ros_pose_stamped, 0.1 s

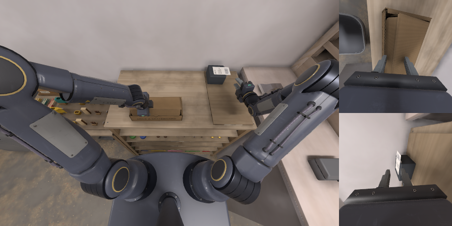R 582 -398 136, 97 12 -21, -19 -15 -97, 30. L 405 125 108, 34 -6 -94, 94 5 33, 49. Base. Head 1 60. Camera 39 0 694, 50 1 -86, 2 -100 0
right_pose: {position: {x: 0.5822, y: -0.3981, z: 0.1363}, orientation: {x: -0.614, y: 0.479, z: -0.444, w: 0.444}}
right_gripper: {position: 0.0296}
left_pose: {position: {x: 0.4045, y: 0.1247, z: 0.1077}, orientation: {x: 0.682, y: 0.710, z: 0.095, w: 0.145}}
left_gripper: {position: 0.0492}
base: {forward: 0.0000, left: 0.0000, turn_left: 0.000}
head: {pan: 0.016, tilt: 1.043}

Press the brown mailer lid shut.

right_pose: {position: {x: 0.6202, y: -0.4161, z: 0.1147}, orientation: {x: -0.591, y: 0.498, z: -0.423, w: 0.474}}
left_pose: {position: {x: 0.3969, y: 0.1238, z: 0.1013}, orientation: {x: 0.694, y: 0.713, z: 0.041, w: 0.088}}
left_gripper: {position: 0.0778}
